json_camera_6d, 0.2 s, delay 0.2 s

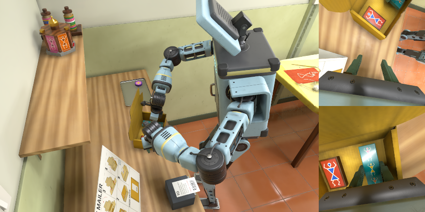R -45 111 1459, -20 70 68, 14 -67 73, 43. L -22 219 1173, 3 53 84, 97 -22 10, 55. Base. Camera 1095, 0 -74 -67
{"right": {"position": [-0.045, 0.111, 1.459], "rotation": [-0.970, -0.243, -0.030, 0.144, -0.667, 0.731], "gripper": 0.043}, "left": {"position": [-0.022, 0.219, 1.173], "rotation": [-0.237, -0.816, 0.527, 0.971, -0.219, 0.099], "gripper": 0.055}, "base": [0.000, 0.000, 0.000]}

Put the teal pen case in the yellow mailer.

{"right": {"position": [-0.050, 0.117, 1.466], "rotation": [-0.969, -0.246, -0.033, 0.144, -0.665, 0.733], "gripper": 0.058}, "left": {"position": [-0.022, 0.218, 1.173], "rotation": [-0.237, -0.817, 0.526, 0.971, -0.218, 0.100], "gripper": 0.055}, "base": [0.000, 0.000, 0.000]}
